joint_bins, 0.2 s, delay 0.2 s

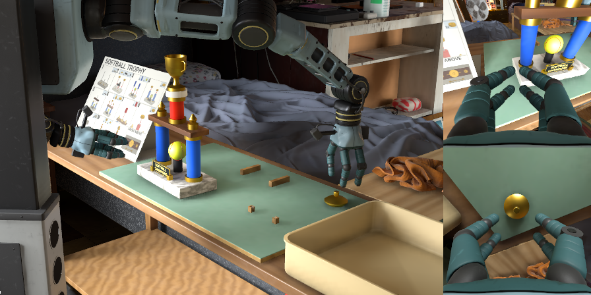R joints 60 93 -113 51 130 -53 -73, 199 -735 84, 0 0 -100, 96 29 0, 56, tips 19 -36 131, 19 36 131, -19 36 131, -19 -37 131. L joints 64 14 -128 97 -54 -38 -146, 356 -148 96, 39 -86 -31, -91 -41 0, 5, tips 19 11 131, 19 -11 131, -19 -11 131, -19 12 131. Torso joints 780. Base. Camera -1317 -537 654, 95 6 -31, 7 -100 0

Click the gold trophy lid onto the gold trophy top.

119 121 124 121 146 135 119 53 128 132 126 128 121 126 128 121 126 128 135 126 128 128 128 128 128 128 128 12 128 128 128 128 128 128 128 128 128 128 128 128 128 128 128 128
